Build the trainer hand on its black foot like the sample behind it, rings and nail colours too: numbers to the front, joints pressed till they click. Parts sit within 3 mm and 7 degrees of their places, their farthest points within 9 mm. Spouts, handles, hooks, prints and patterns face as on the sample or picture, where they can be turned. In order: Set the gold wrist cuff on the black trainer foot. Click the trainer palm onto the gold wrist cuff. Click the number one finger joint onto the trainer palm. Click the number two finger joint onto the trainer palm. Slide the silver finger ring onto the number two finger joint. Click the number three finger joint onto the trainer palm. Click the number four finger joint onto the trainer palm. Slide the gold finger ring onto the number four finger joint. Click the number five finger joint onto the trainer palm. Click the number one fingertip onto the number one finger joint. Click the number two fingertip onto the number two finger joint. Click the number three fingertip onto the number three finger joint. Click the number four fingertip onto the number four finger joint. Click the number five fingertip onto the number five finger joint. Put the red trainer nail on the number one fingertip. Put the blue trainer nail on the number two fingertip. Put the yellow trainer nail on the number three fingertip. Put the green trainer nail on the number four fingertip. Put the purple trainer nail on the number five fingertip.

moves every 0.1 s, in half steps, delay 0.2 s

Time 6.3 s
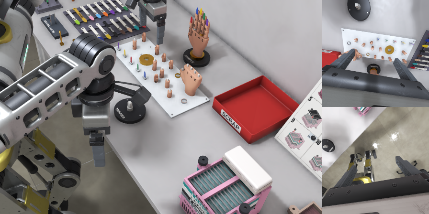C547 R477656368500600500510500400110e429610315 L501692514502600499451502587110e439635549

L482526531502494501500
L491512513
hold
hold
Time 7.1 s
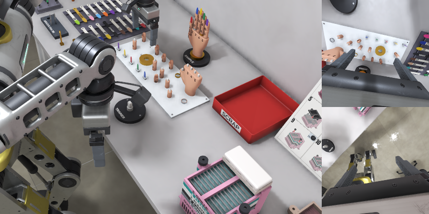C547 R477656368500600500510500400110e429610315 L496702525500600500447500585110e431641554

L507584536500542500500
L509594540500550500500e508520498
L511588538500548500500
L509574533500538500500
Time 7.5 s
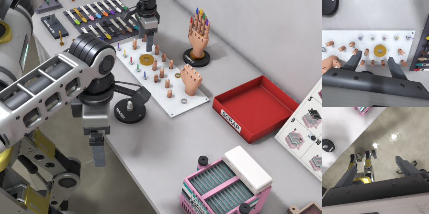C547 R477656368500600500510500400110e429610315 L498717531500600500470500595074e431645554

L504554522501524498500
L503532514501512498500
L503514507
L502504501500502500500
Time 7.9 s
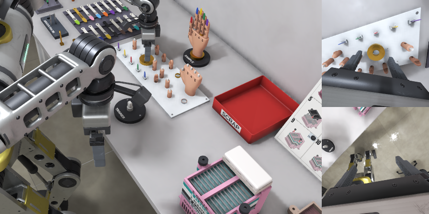C547 R477656368500600500510500400110e429610315 L499731537500600500494500600074e434650553

hold
hold
L500506500
L500514500
L498526499
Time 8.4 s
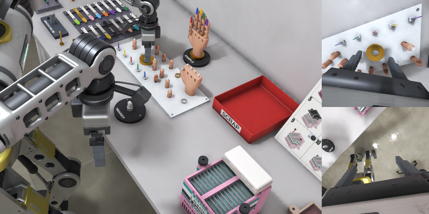C547 R477656368500600500510500400110e429610315 L499732537500600500495500600074e434650553

L498532499
L500528500
L500518500
L500510500
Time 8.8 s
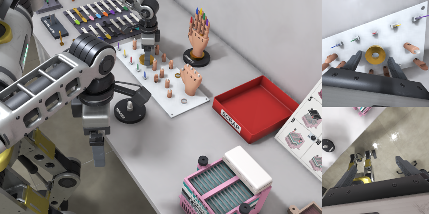C547 R477656368500600500510500400110e429610315 L499737537500600500495500600074e436652553

hold
hold
L500500500498500499473
hold
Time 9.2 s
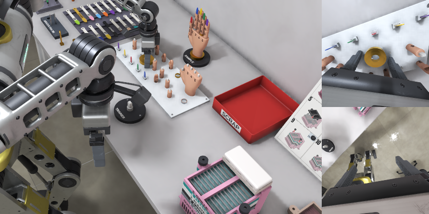C547 R477656368500600500510500400110e429610315 L499740537500600500495500600074e436653552

hold
hold
L500498500
L500488500
L500476500
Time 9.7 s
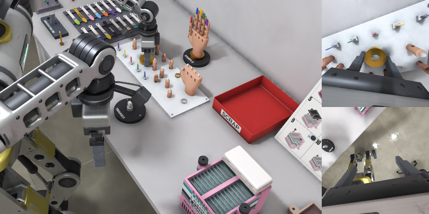C547 R477656368500600500510500400110e429610315 L499739537500600500495500600057e436653553

L500452500
L499434494500498500500
L497424472500494500500
L493432445502488501500
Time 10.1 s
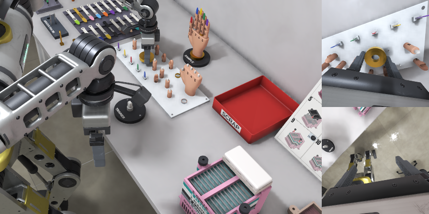C547 R477656368500600500510500400110e429610315 L499734537500600500495500600057e434651553

L494458419502482501500e514480493
L492486401499478502500e532486485
L489504394499476502500e539492481
L490508392497476501500e545494475
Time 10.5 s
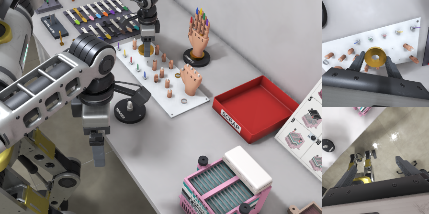C547 R477656368500600500510500400110e429610315 L498721527501600501487499599057e434647553

L491512395498474499500
L491510395500472500500
L489512394500470500500
L491512395498470499500
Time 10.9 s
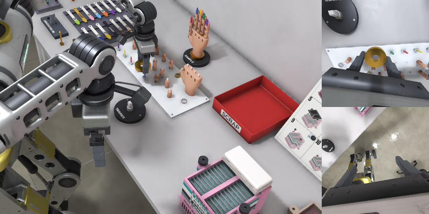C547 R477656368500600500510500400110e429610315 L496722504500600500469500595057e443645548

L493510406498476499500
L492508422499482502500e547496454
L493506445499488502500e532496466
L496504466
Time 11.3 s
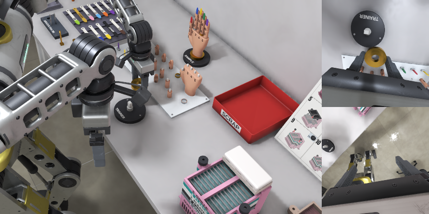C547 R477656368500600500510500400110e429610315 L494724482500600500451500587057e456646539

L498502484498498499500
L501498496
hold
hold
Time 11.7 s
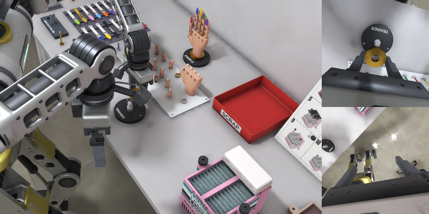C547 R477656368500600500510500400110e429610315 L493725474500600500446500584057e460646533

L492502494
L482506488
L473514482502500501500
L472522481
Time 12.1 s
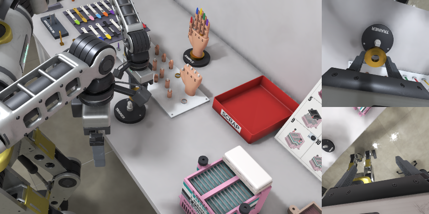C547 R477656368500600500510500400110e429610315 L492725473500600499446501584057e460646534

L480528487
L492532494
L498532499
L502532501
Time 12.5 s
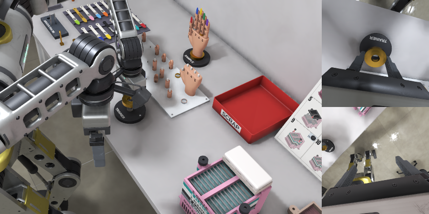C547 R477656368500600500510500400110e429610315 L487731470500600500446500584057e462649531

L502528501
L500522500
L500512500
hold
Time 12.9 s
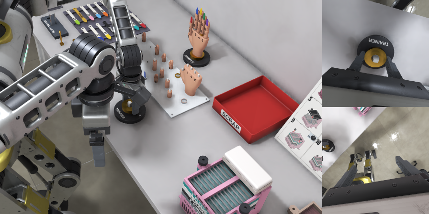C547 R477656368500600500510500400110e429610315 L487737470500600500446500584057e463652531

hold
L499500502500500500517
hold
L500500500
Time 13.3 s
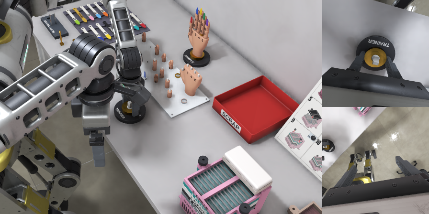C547 R477656368500600500510500400110e429610315 L487738470500600500446500584057e463653531

hold
L500498500
L500490500
L503478502
L516460508
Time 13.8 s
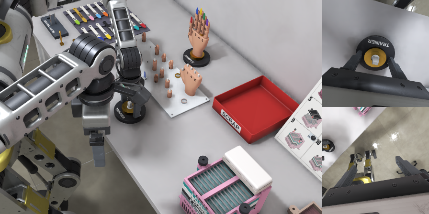C547 R477656368500600500510500400110e429610315 L487738470500600500446500584074e463653531

L532448517500494500500
L551452524500468500500
L565462532500442500474e497478501
L574464537500428500500
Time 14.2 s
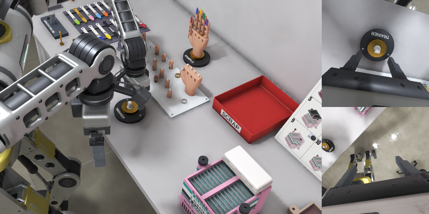C547 R477656368500600500510500400110e429610315 L492729472500600500442500582074e461649532

L580460539500422500500
L580460539500420500500
L577464537500420500500
L577464537500420500500
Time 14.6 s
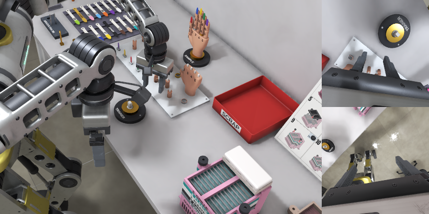C547 R477656368500600500510500401110e429611315 L508721480500600500408500540048e461645532

L577462539500422500500
L580460542501424498500
L583460541501430498500
L572468536501444498500e527494456
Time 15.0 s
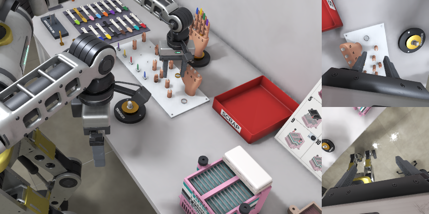C547 R477656368500600500510500400110e429610315 L524713488499600500402499482048e465644527

L556482528500460500500e524498456
L534500518501480498500
L516516508501494498500
L507514504
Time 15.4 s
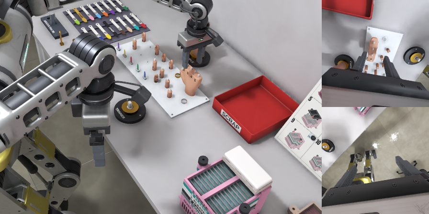C547 R477656368500600500510500400110e429609315 L539707495500600499415499447048e470643518

hold
hold
hold
L500506500
L500518500
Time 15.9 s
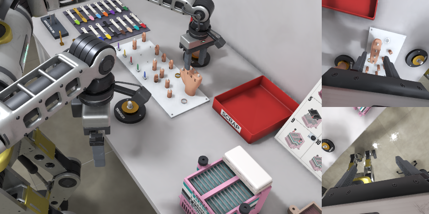C547 R477656368500600500510500400110e429610315 L540709496500600500416500446048e471645516

L500536500
L500548500
L500550500
L500544500
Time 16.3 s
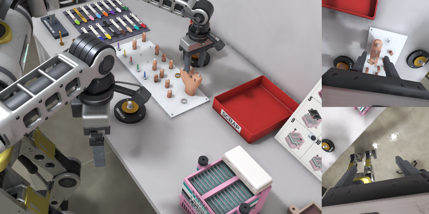C547 R477656368500600500510500400110e429610315 L540713496500600500416500446048e471647516

L500532500
L500522500
L500510500
L500504500
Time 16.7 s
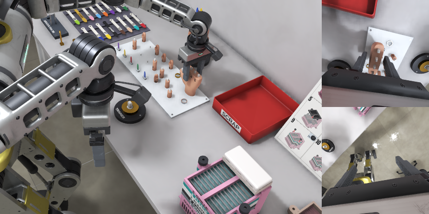C547 R477656368500600500510500400110e429610315 L540722496500600500416500446048e472652515

hold
L500500500500500500460
L500500500500500500460
L500500500500500500469
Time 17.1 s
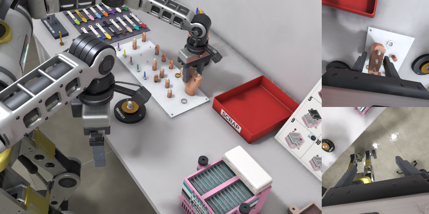C547 R477656368500600500510500400110e429610315 L540724496500600500416500446048e472652515

hold
L500498500
L500490500
L500476500
L500454500
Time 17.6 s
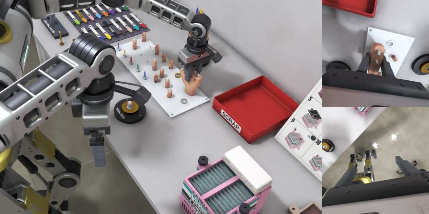C547 R477656368500600500510500400110e429610315 L540723496500600500416500446030e472652515

L495436497
L473432487
L446442473
L423466463
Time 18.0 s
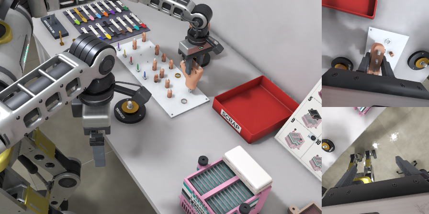C547 R477656368500600500510500400110e429610315 L539713495501600500416501446030e471648517

L410490459
L406504457501498503500
L406506454e476484529
L406508454e476482525
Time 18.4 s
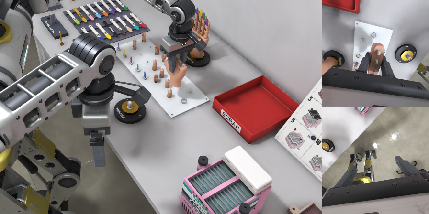C547 R477656368500600500510500400110e429610315 L522707488501600500416501446030e464640527

L407508455
L417508462499500502500
L430506468
L451504477
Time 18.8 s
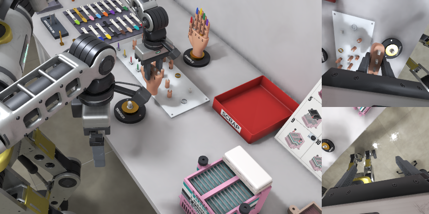C547 R477656368500600500510500400110e429610315 L502709478500600501416501446030e459637533

L471502486
L487500494
hold
hold
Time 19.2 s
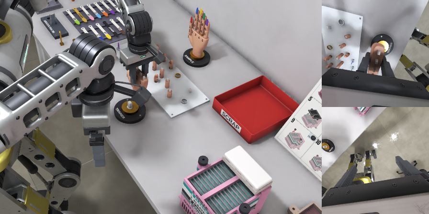C547 R477656368500600500510500400110e429610315 L493709474500600500416500446030e458637534

L492502494
L482504488
L469510482
L466516479
L477524484
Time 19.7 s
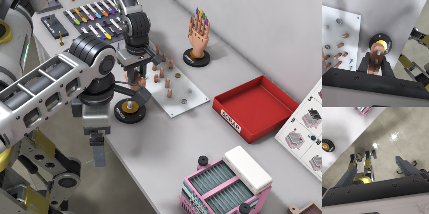C547 R477656368500600500510500400110e429610315 L490710472500600500416500445030e458637534

L492526494
L498528499e506504494
L500526500e505506496
L500526500
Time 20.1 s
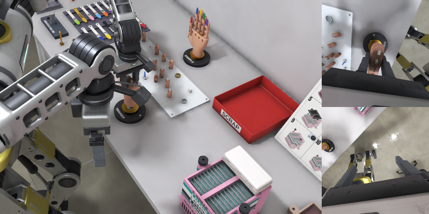C547 R477656368500600500510500400110e429610315 L486714470500600500416500446030e459639533

L500524500
L500524500
L499530502
L499530502
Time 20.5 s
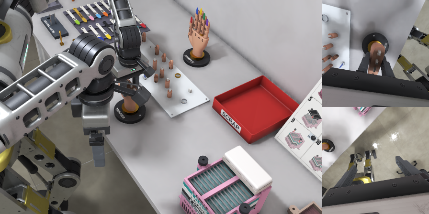C547 R477656368500600500510500400110e429610315 L486719470500600500416500446030e460640532

L499530502
L499530502499502502500
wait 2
L497522501
L497512501
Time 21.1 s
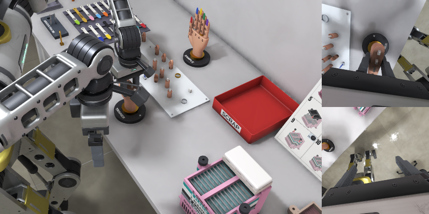C547 R477656368500600500510500400110e429610315 L487719470500600500416500445030e460640532

L497504501
L499496502
hold
L497494501
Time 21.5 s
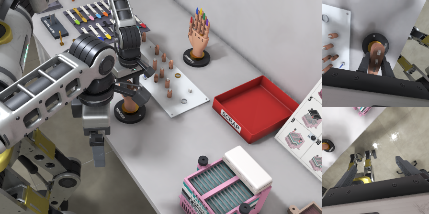C547 R477656368500600500510500400110e429610315 L487719470500600500416500445030e460640532

hold
hold
L497496501499502502518
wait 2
L502498501
